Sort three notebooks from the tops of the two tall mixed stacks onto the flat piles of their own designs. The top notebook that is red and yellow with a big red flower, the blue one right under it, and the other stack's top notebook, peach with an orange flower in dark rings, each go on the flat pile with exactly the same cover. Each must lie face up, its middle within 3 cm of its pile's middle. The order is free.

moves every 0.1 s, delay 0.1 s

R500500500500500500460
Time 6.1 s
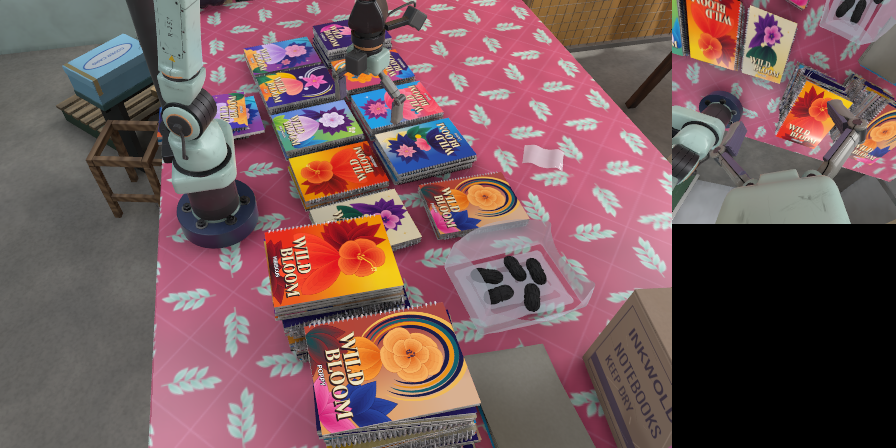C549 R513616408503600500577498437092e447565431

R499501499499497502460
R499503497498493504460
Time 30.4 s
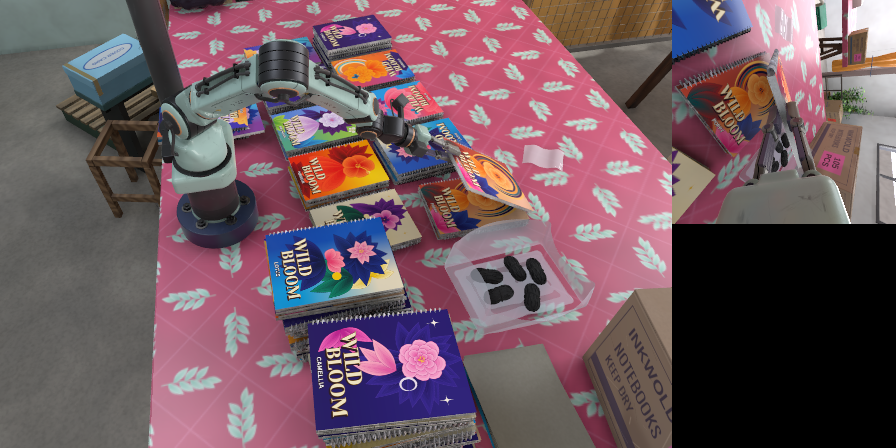C549 R557672443583554517553416511007e483594401

R488535498500500502510
R486537497500500504500e510527489
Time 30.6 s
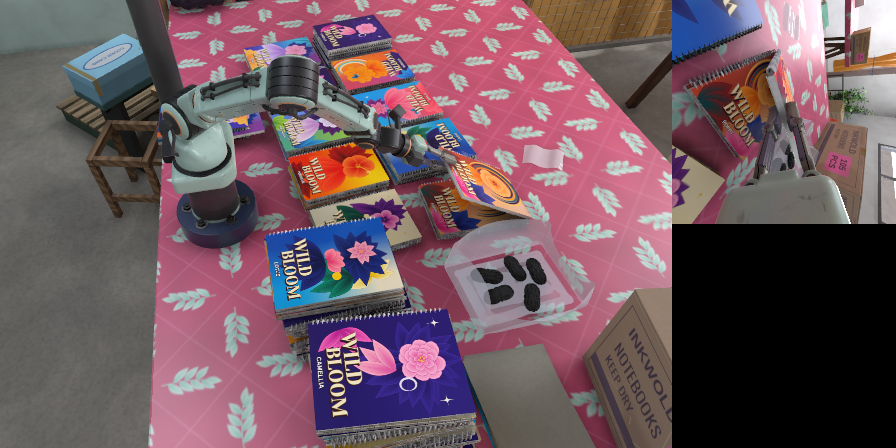C549 R555678443583553517552415511007e486599400

R486540497499500505514
R491536498
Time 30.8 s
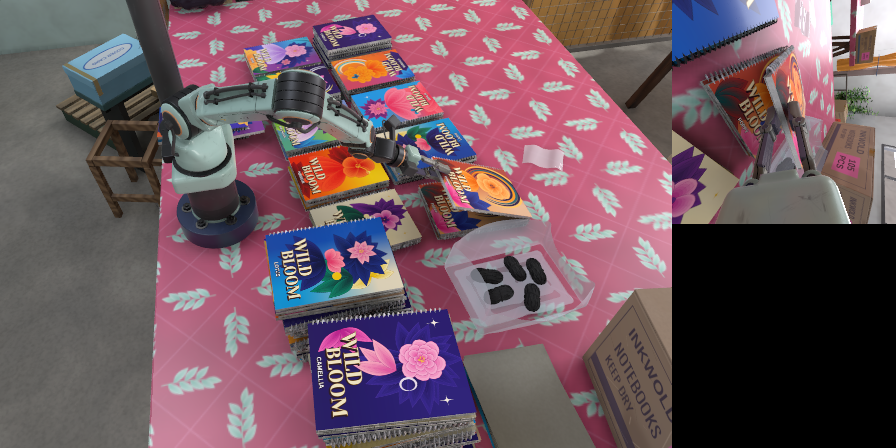C549 R553685442582555516554417511017e488603398

R495529499500500503509
R498518499500500502500
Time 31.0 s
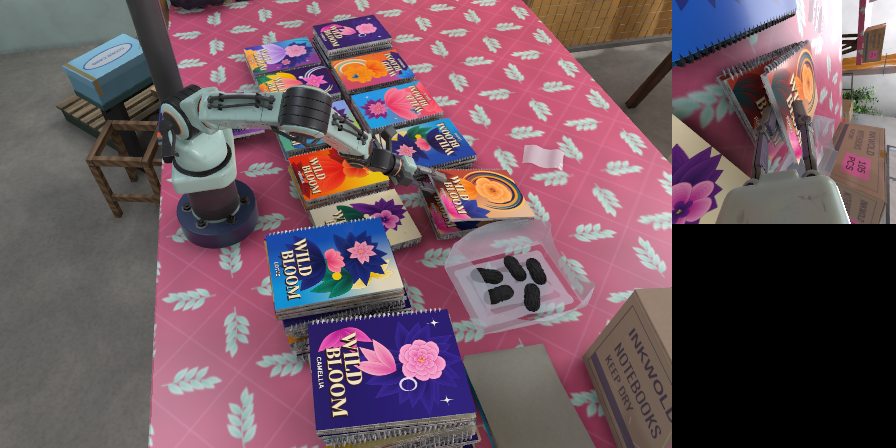C549 R551691442581557516556418511025e490609397

hold
hold
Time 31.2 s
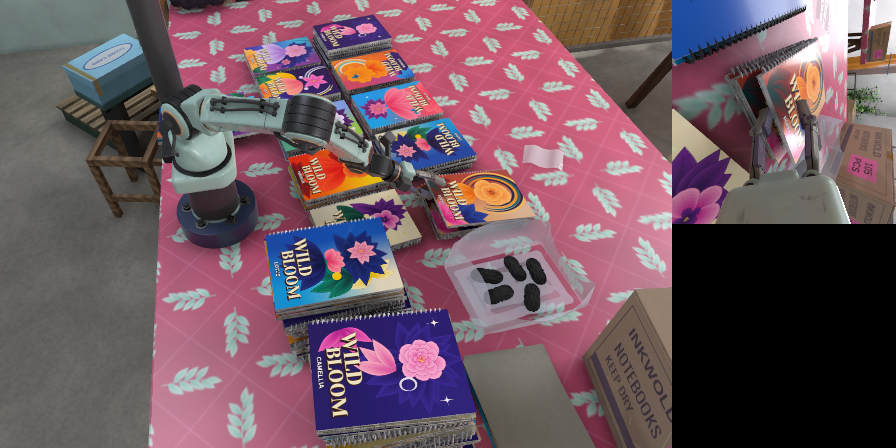C549 R551694442580558516557419511031e491612396

R499500500
R491500498
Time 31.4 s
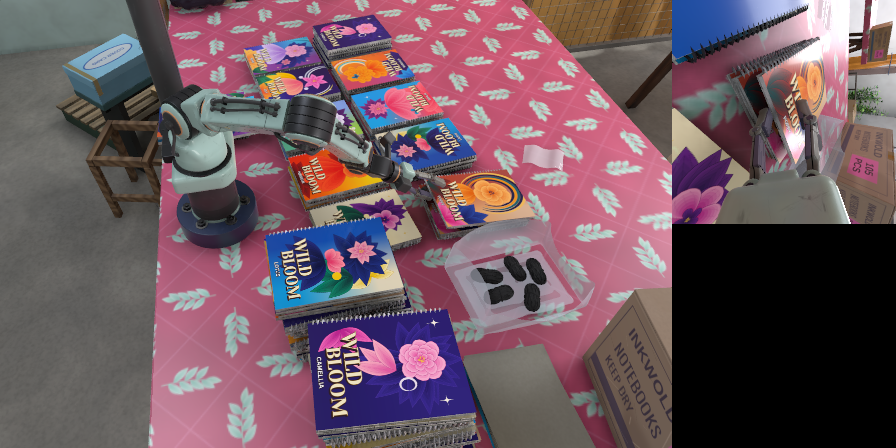C549 R551695442580558516557419511031e491612396

R483499497500500500515
R478492496
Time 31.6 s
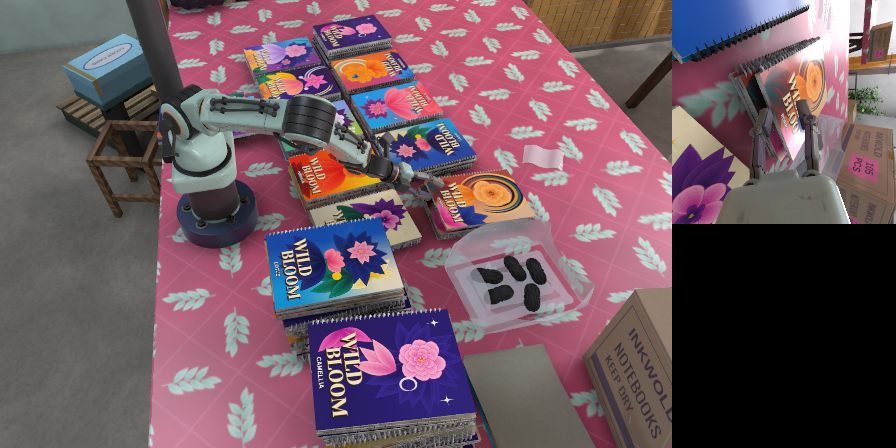C549 R549695442580558516557419511031e491612396

R480486496
R487487497
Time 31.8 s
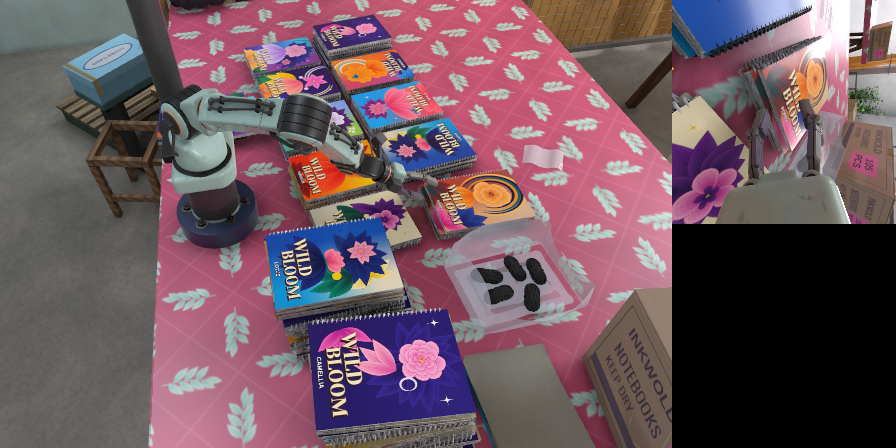C549 R545693441580558516557419511044e490611395

R493493499
R498498500
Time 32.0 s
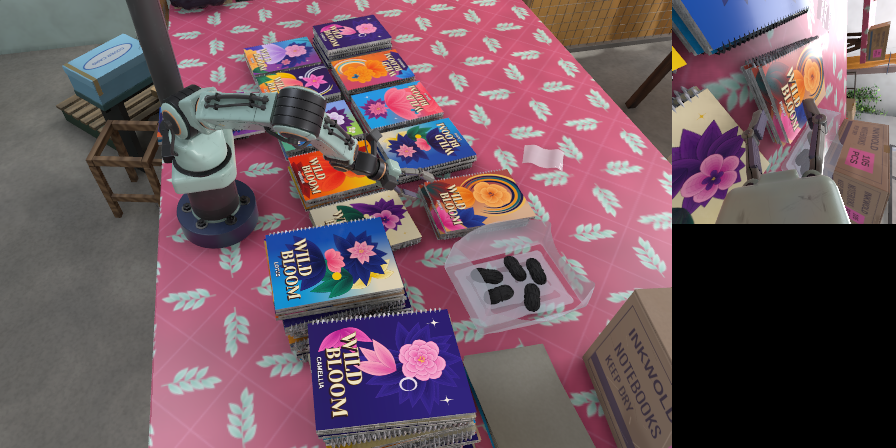C549 R543691440580558516557419511046e488608394

hold
hold
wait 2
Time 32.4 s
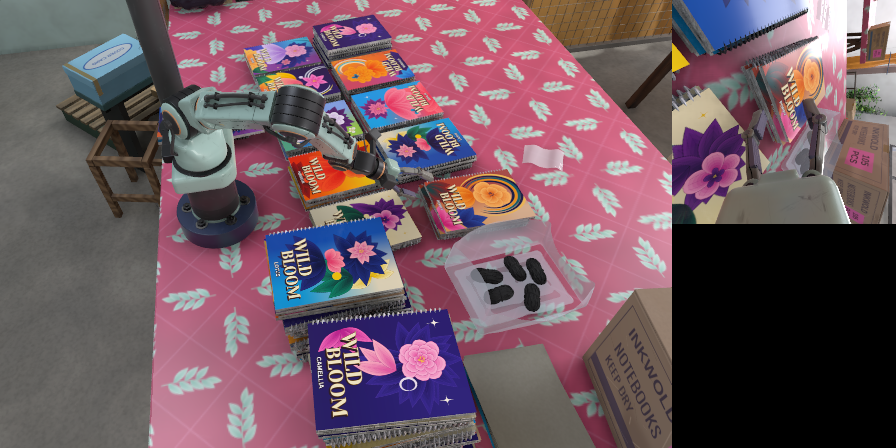C549 R543690440580558516557419511046e487607394

R500485497
R500469492500501501500
R498456480501502502500e466453503
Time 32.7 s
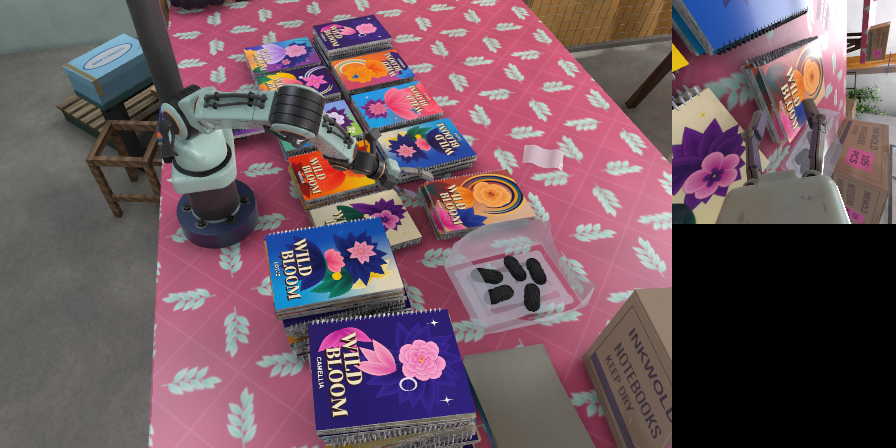C549 R543689440580558516557419511046e487606395

R497453469502503503500e455452500
R494456458503504504500e448456497
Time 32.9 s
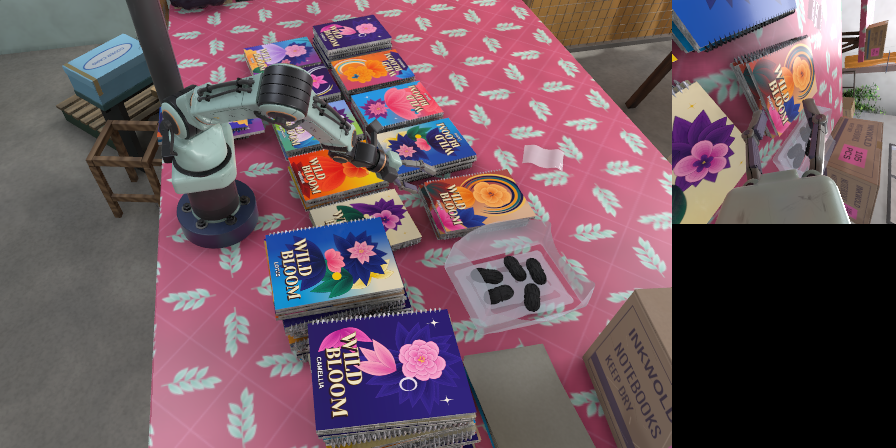C549 R543682438579559516558419511046e482597396

R492460452504504504500e447462498
R488465448504504504500e448470498
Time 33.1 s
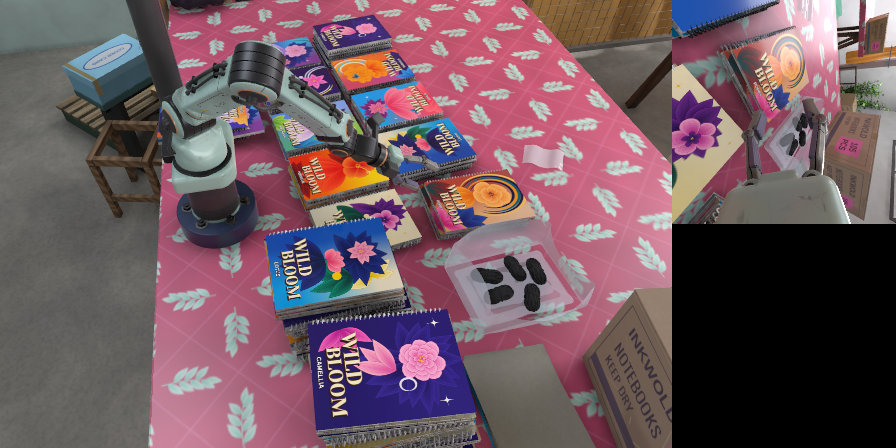C549 R542674431578560515560420508046e473589395

R485467446504504503500
R482470446504503502500
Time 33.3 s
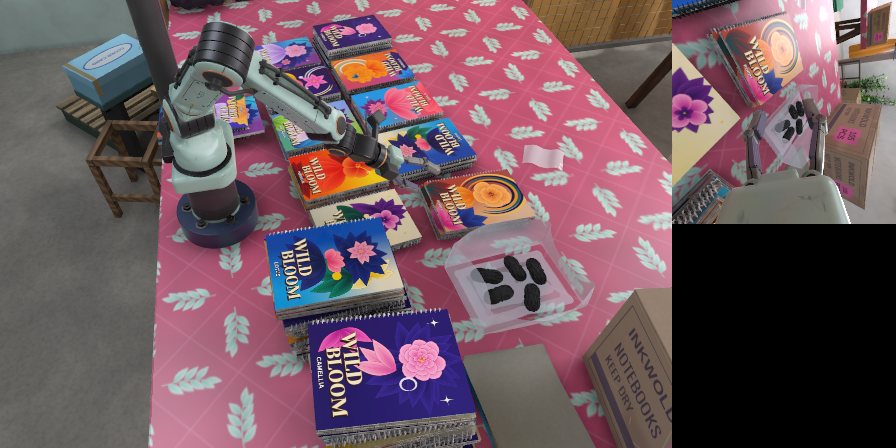C549 R540667422577562514562422504046e463583395

R479472446504503500500
R475473447503502499500
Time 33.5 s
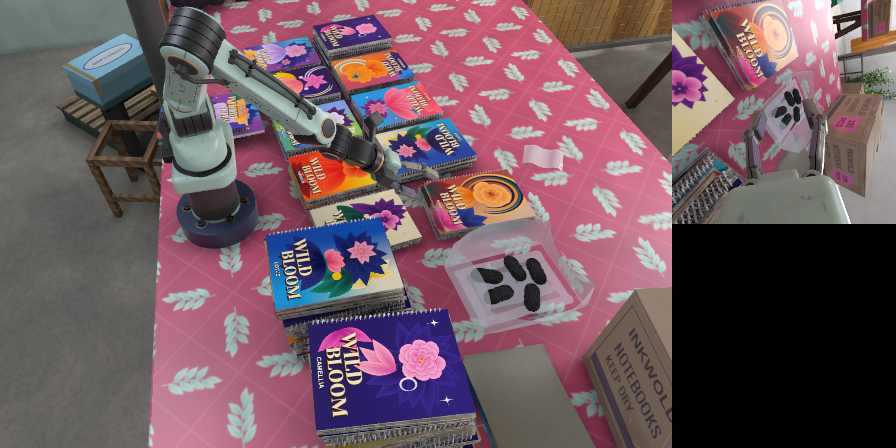C549 R537662412576563514564423501046e455579395

R472474448502501499500
R468475451502501498500
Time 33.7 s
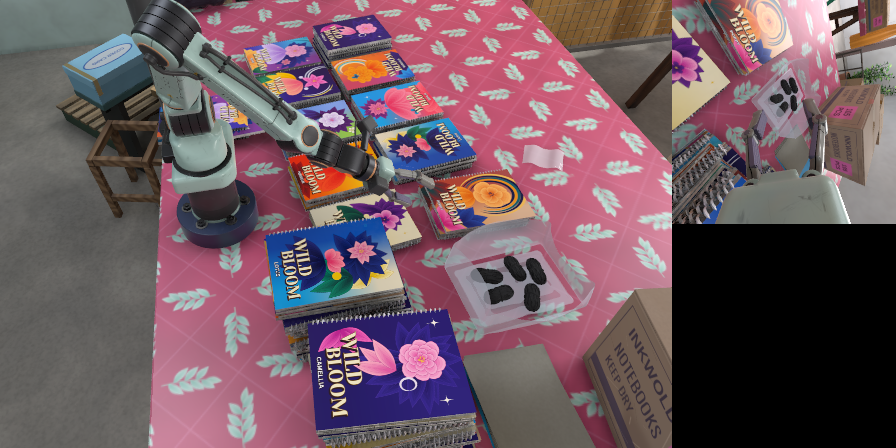C549 R533657402577562514563423498046e447577396

R464476453502500497500
R460477456501499496500
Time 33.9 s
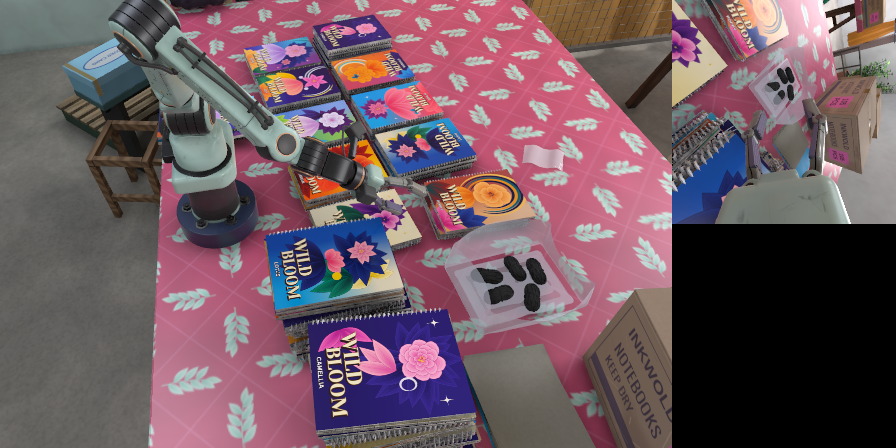C549 R528652393577562515563422497046e441575397

R457478458499499496500e469497506
R453480462498498496500
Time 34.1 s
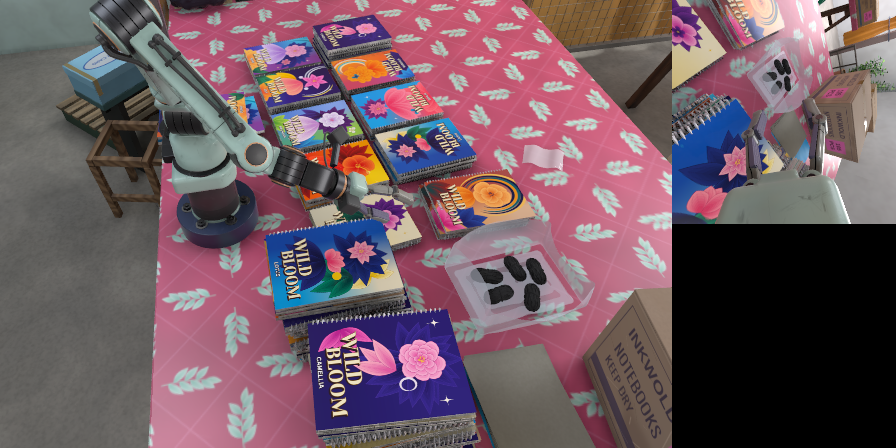C549 R521648385579560516561421496046e436574398

R449483465497498496500
R445488470496497496500
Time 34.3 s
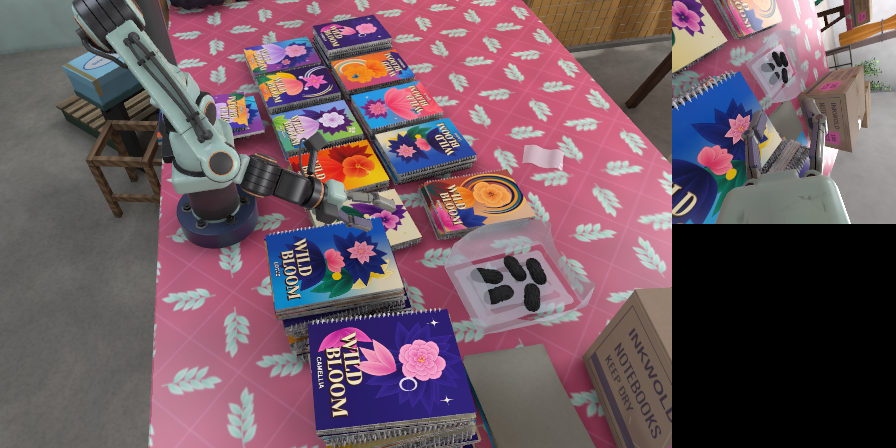C549 R513644378580558516559419498046e430573399

R443494475495496496500
R444508482494496497500
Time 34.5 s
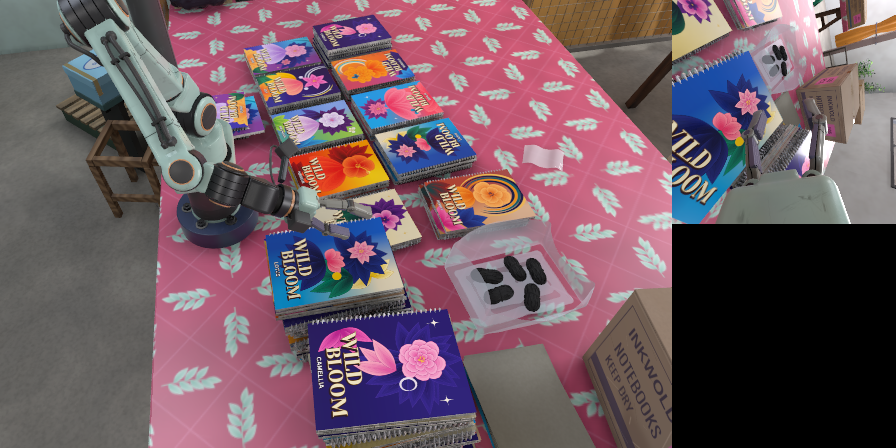C549 R503641372581556516557418500046e426573401

R449521488494496497500
R465529494495497498500
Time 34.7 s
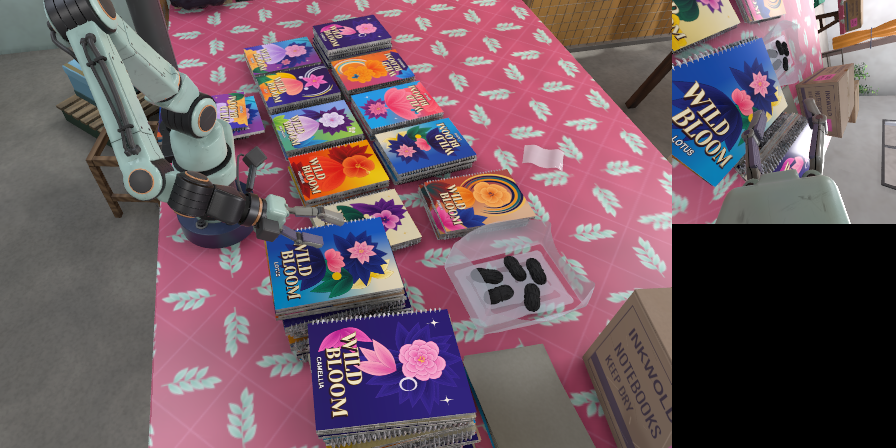C549 R493641369582555516555417505046e422574401

R483529498
R495520500
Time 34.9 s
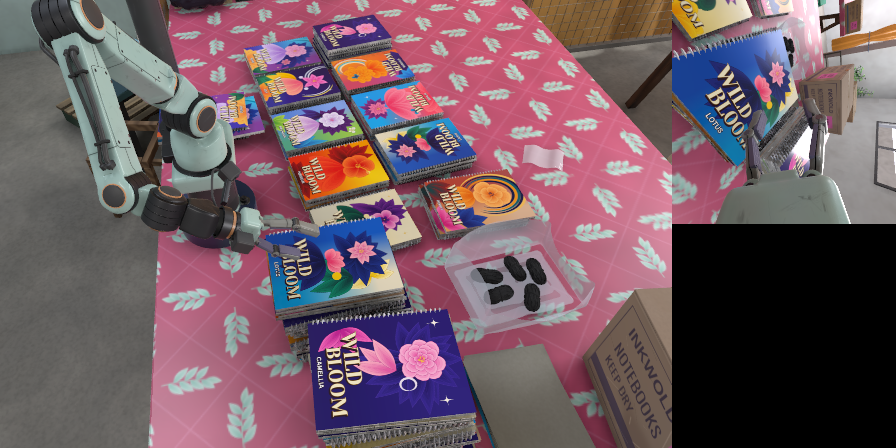C549 R485648367583554516553416510046e417577397

hold
hold
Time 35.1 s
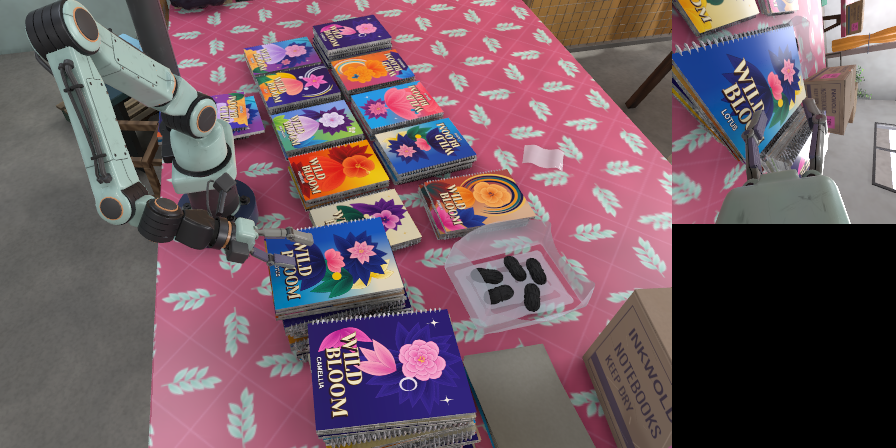C549 R484651367583554516553416510046e417578396

hold
hold
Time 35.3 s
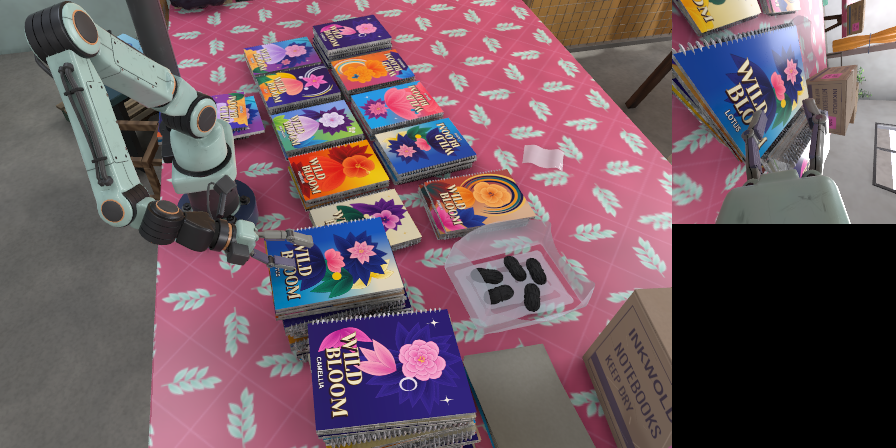C549 R484652367583554516553416510046e417578396

R499511498500499501500e495507492
R497521497
R488519492
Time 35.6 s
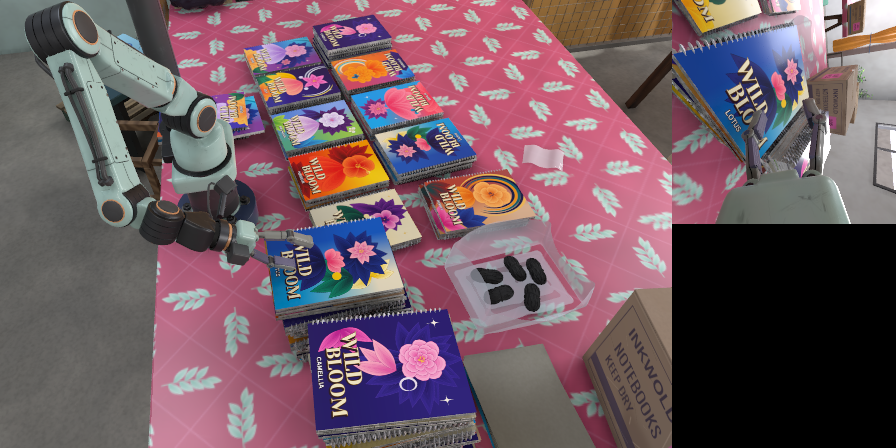C549 R484652367582554516553416510046e417578396

R478510487
R469505483
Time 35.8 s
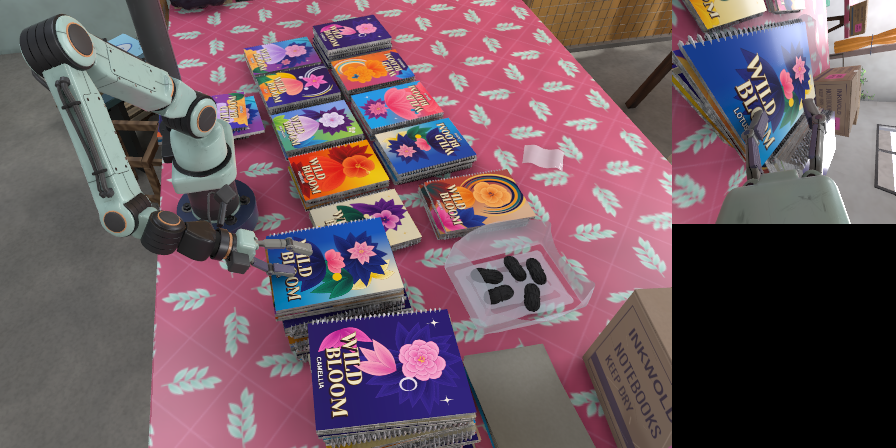C549 R483656366582554517553416511044e415581393

R467501482
R472492486
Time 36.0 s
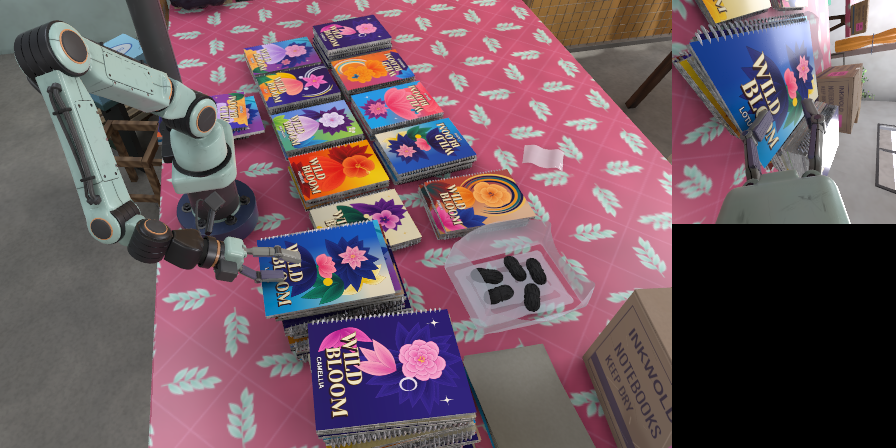C549 R478657363582555517554416511043e413582392

R477484491
R475487493
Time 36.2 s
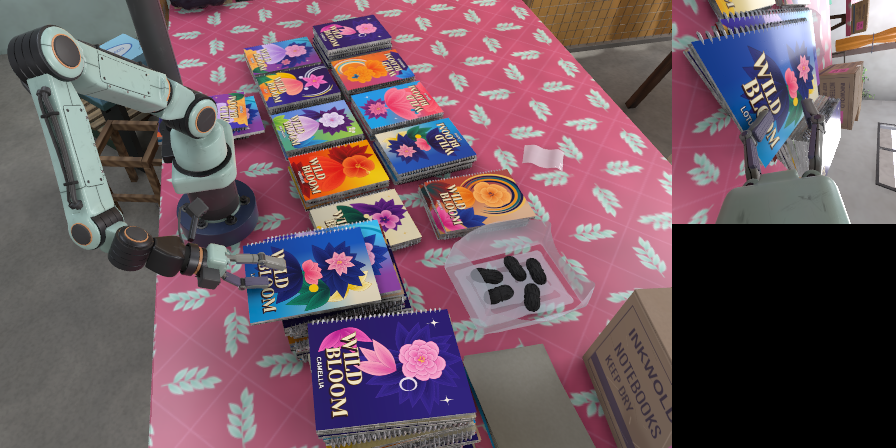C549 R472656360582555516554416510044e410583392

R470498493
R475515494
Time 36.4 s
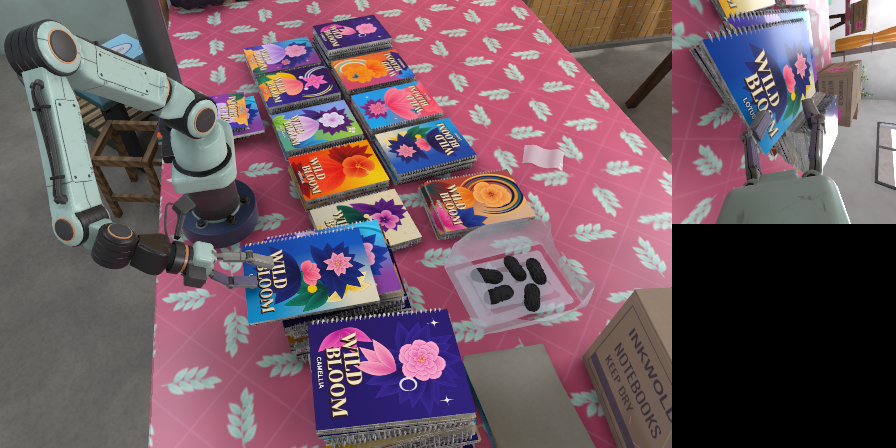C549 R468653359582555516554416511044e409582394

R486527496
R503527499
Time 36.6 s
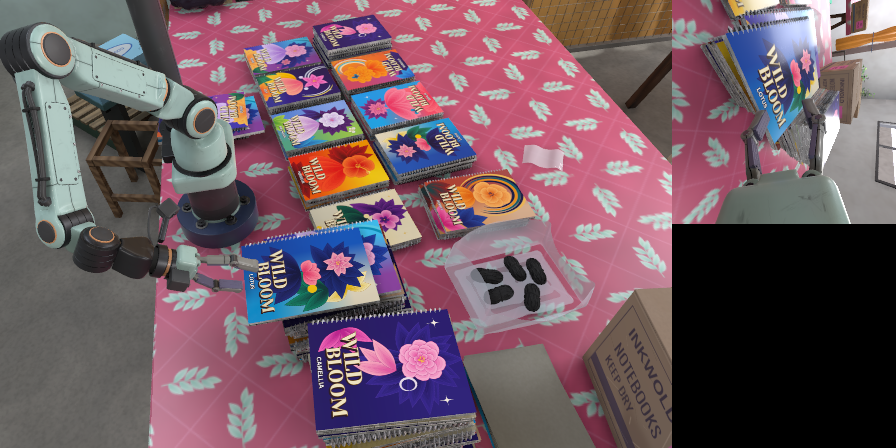C549 R463655358582555516554416510045e407584394

R515520502
R515511502
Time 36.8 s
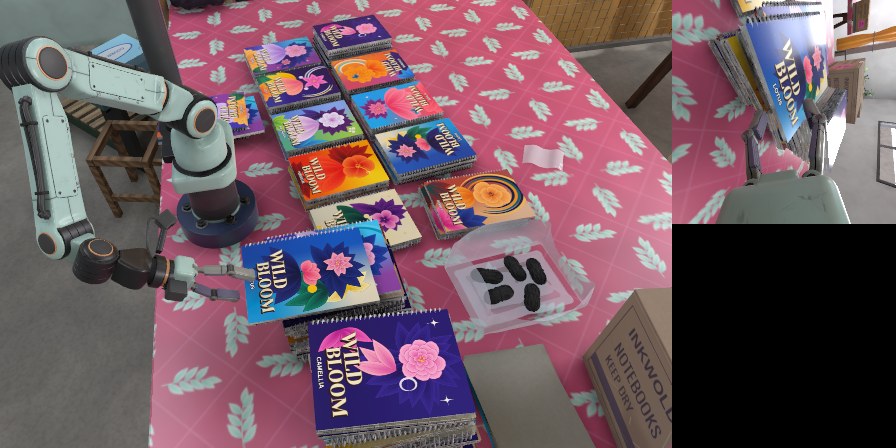C549 R463660357582555516554416510046e406586391

hold
hold
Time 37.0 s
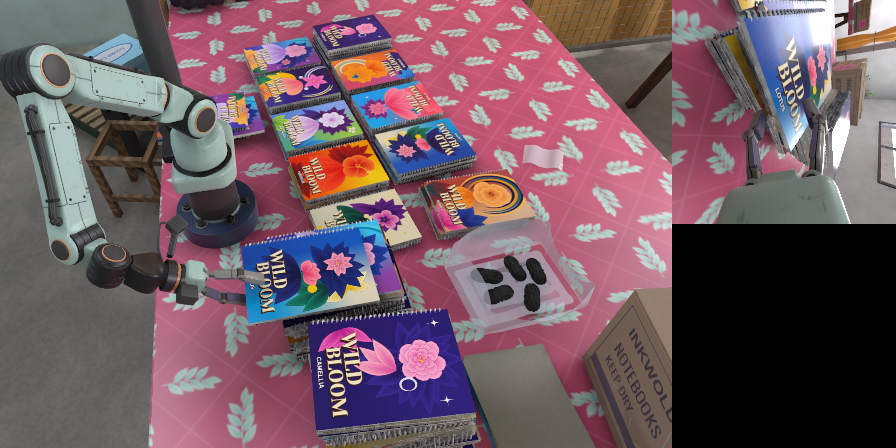C549 R466663358582555516554416511046e407587389

hold
R500500501
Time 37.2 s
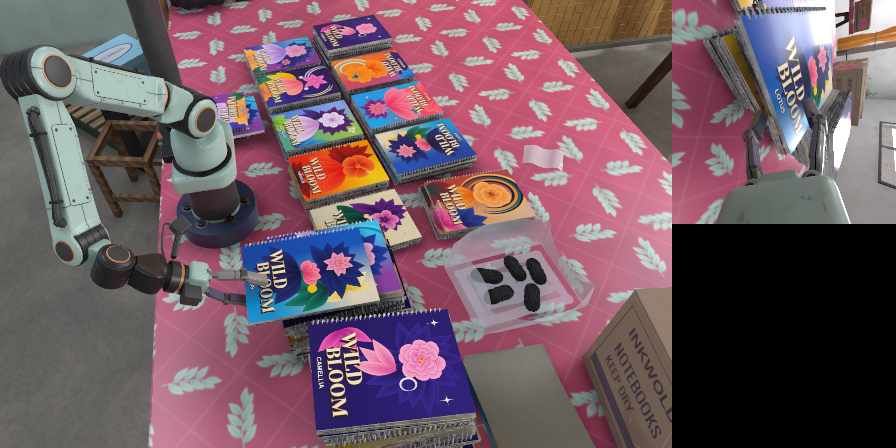C549 R466663358582555516554416510046e408587389

R500500501500500500490
R501501500
R501501499
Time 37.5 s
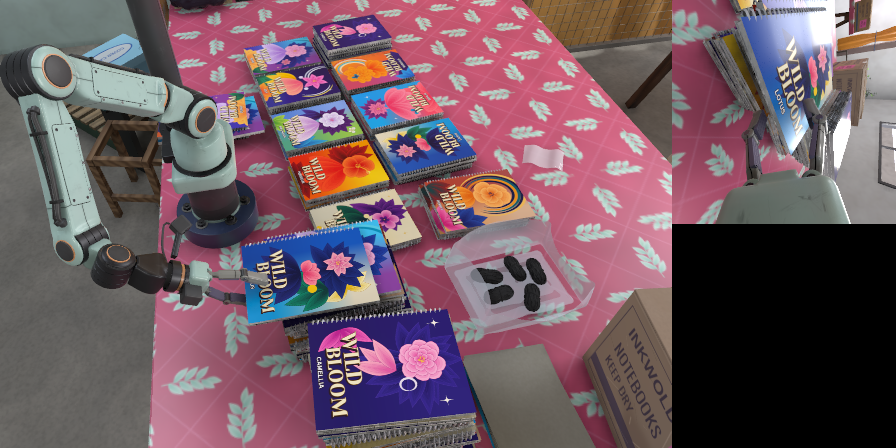C549 R466663358582555516554416510046e408587389

R501501499500500499463
Re496502500
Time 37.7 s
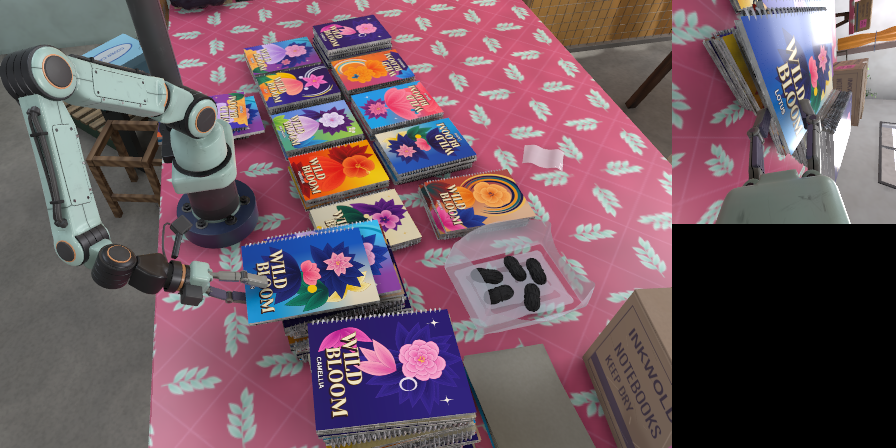C549 R467663358582555516554416510036e408587389

hold
hold
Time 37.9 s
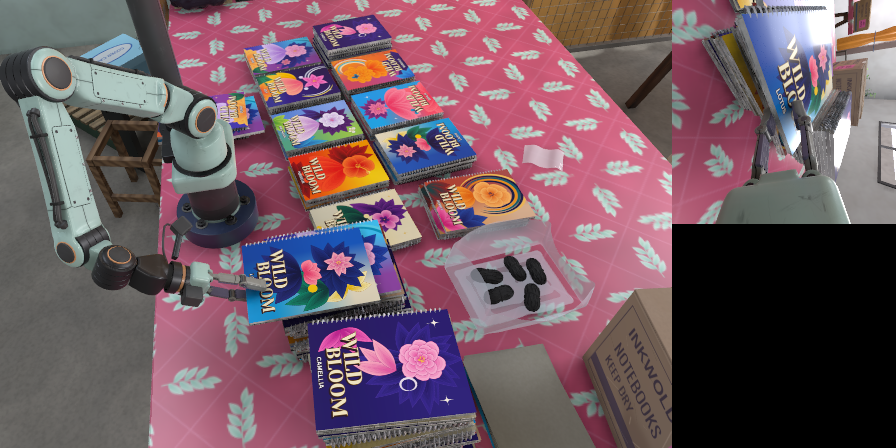C549 R467663358583554516553416510019e407588389

R501495500
R501484500
